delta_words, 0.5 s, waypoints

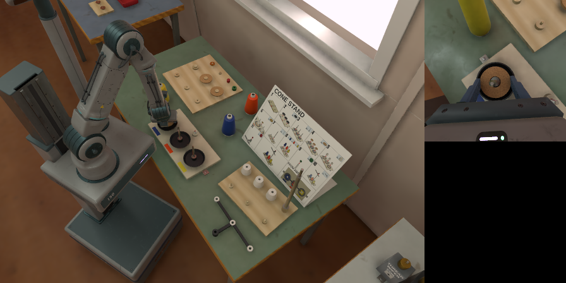R -213 1180 951, -1 89 46, 100 0 2, 65. Base. Camera 1236, 0 82 58, 100 0 0

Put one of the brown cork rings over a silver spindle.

R right 1 down 5 tipaway 0 close 6 B500500500
